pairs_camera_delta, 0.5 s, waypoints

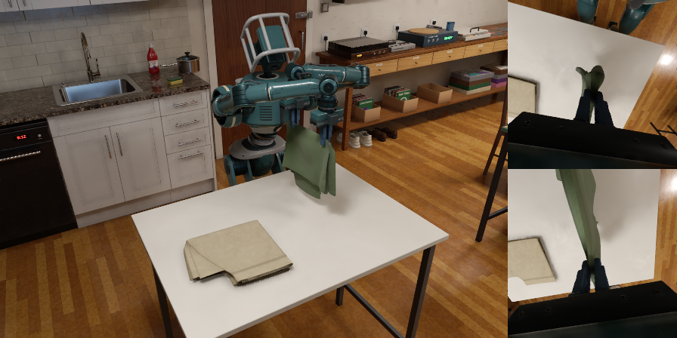R 256 -99 1465, 2 88 48, 88 -25 41, 9. L 161 -180 1624, 5 88 47, 89 -26 39, 9. Base. Camera 1722, -3 -88 -47

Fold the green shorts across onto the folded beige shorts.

R: position x=+1 y=+1 z=-1 rotation rx=-0.2 ry=+0.2 rz=+0.0 grip=-3 | L: position x=-1 y=+0 z=+1 rotation rx=+0.2 ry=+0.0 rz=+0.2 grip=-4 | base forward=+0 left=+0 turn_left=+0.0
